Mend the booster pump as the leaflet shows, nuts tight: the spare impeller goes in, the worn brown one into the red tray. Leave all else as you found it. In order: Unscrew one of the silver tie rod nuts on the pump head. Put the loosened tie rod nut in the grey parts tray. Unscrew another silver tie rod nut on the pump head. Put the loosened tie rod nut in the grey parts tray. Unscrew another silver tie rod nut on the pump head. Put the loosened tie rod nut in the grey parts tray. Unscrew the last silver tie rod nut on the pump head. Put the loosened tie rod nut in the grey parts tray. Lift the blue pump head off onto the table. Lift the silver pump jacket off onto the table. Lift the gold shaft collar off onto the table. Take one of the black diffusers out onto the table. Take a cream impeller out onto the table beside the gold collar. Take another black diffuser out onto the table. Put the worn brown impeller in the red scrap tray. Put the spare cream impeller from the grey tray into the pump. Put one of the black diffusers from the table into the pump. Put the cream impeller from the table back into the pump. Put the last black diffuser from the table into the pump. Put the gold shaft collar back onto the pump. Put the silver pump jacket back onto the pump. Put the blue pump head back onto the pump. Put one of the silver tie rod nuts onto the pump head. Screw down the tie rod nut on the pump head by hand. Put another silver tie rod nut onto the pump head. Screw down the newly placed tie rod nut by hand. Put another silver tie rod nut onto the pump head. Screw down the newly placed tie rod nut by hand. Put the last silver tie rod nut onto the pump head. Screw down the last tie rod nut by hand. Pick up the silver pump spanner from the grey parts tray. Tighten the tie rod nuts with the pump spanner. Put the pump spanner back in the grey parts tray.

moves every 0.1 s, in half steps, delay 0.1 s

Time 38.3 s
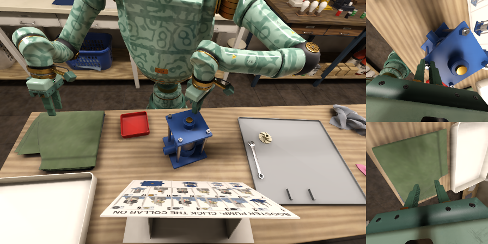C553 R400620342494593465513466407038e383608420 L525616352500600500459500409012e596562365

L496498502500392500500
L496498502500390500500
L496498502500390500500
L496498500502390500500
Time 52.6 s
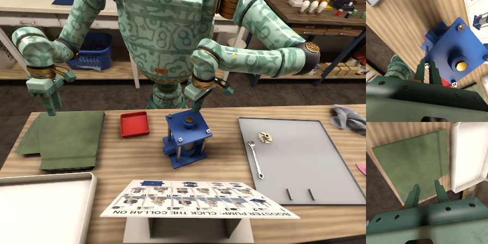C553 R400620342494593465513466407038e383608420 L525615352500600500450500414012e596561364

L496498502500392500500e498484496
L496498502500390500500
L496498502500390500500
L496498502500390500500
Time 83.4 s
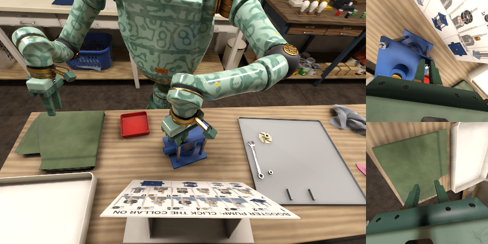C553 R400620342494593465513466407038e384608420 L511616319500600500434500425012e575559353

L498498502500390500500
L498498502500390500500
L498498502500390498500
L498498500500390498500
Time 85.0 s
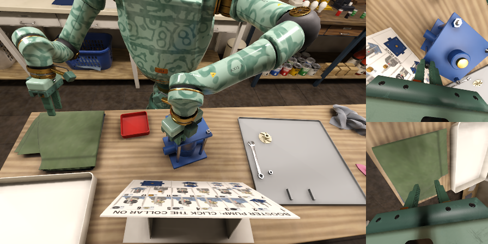C553 R399620342494593465513466407038e383608420 L511616319500600500560500580012e571538352

L502498500500456500500
hold
hold
L502498500500502498514
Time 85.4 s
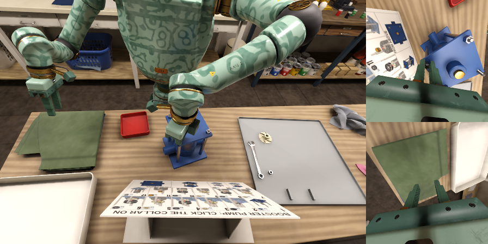C553 R399620342494593465513466407038e383608420 L511616319500600500543500590012e571536352

L502498500500502498509
L500498502500508500500
L500498502500544500500
L500500502500586500500
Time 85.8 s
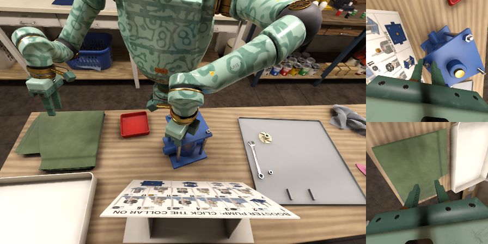C553 R399620342494593465513466407038e383608420 L511615319501600500554500584021e571537352

L500500500500606502500
L500500500500610502500
L500500500500610500500
L500500502500610500500
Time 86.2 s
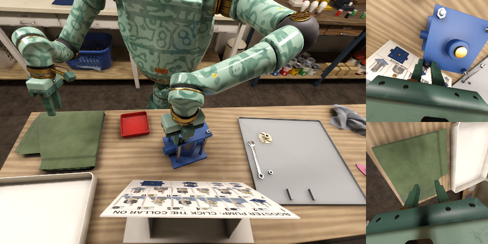C553 R400620342494593465513466407038e384608420 L511616319500600500598500520021e573543352

L500500500502610500500
L500500500502610500500
L500500500500610500500
L500500502500610500500
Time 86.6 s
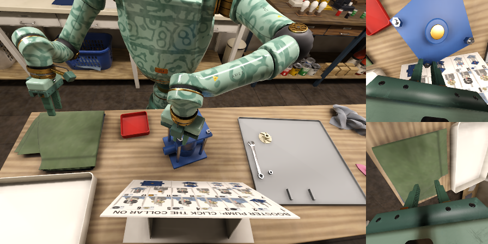C553 R399620342494593465513466407038e383608420 L511616319500600500582500443021e574549352

L500500502500610500500
L500498500500610500500
L500500500500610502500
L500500502500610502500
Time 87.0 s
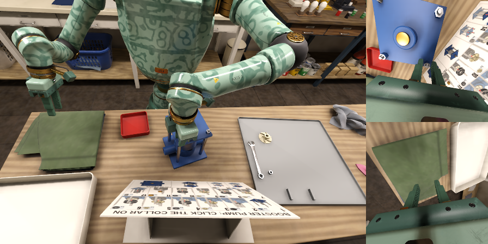C553 R399620342494593465513466407038e383608420 L511615319500600500516500401021e575554352

L500500502500610500500
L500498500500610500500
L500500500500610500500
L500500500500610500500
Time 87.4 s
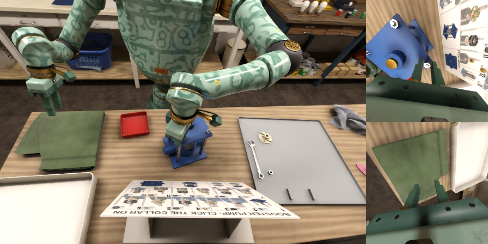C553 R399620342494593465513466407038e383608420 L511615319500600500440500420021e575559353

L500500502500610500500
L500500502500610500500
L500500500500610502500
L500500500500610502500
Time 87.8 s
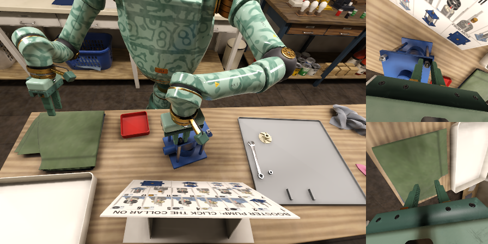C553 R399620342494593465513466407038e383608420 L511616319500600500401500488021e574564354

L500500500500610500500
L500498502500610500500
L500498502500610500500
L498500500500604502500
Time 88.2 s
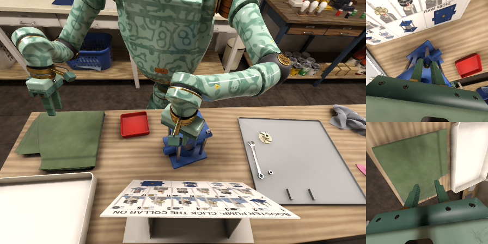C553 R399620342494593465513466407038e383608420 L511615319500600500422500563021e573569355

L500500500500566502500
L500500500500524500500
hold
L500500502500500500479
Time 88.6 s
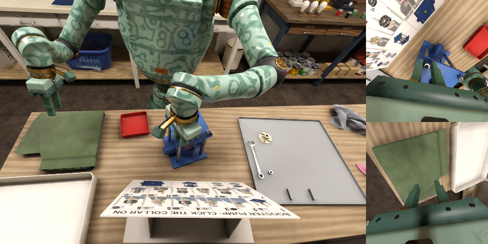C553 R399620342494593465513466407038e383608420 L511616318500600500444500583021e572571355

hold
hold
hold
L500498502500492500500
L500498502500454500500
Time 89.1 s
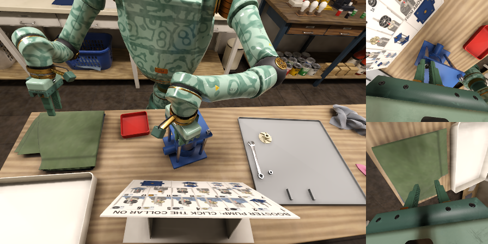C553 R399620342494593465513466407038e383608420 L511616318500600500444500583012e573571355

L500498502500414500500
L500498502500394498500
L500498502500390498500
L500498502500390500500
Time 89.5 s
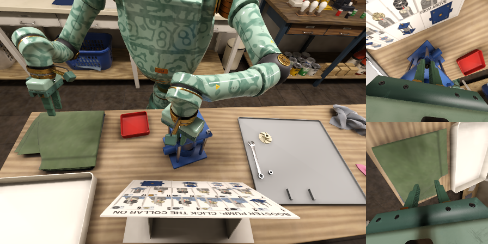C553 R400620342494593465513466407038e384608420 L511616318500600500406500535012e574566354

L500498504500390500500
L498498504500390498500
L498498504500390498500
L498498504500390500500
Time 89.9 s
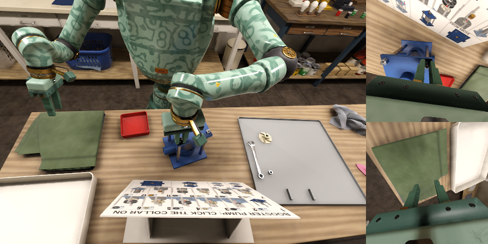C553 R400620342494593465513466407038e384608420 L511616318500600500410500457012e575561353

L498498502500390500500
L496498502500392500500
L496498502500390500500
L496498502500390498500
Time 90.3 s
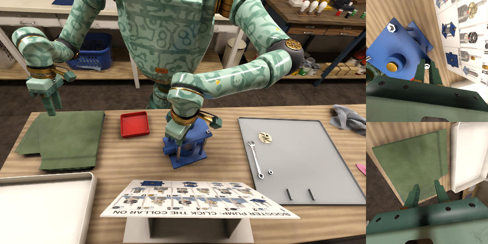C553 R400620342494593465513466407038e384608420 L511615319500600500468500405012e575556353

L496498502500390498500
L496498500500390500500
L496498500500390500500
L496498500500390500500
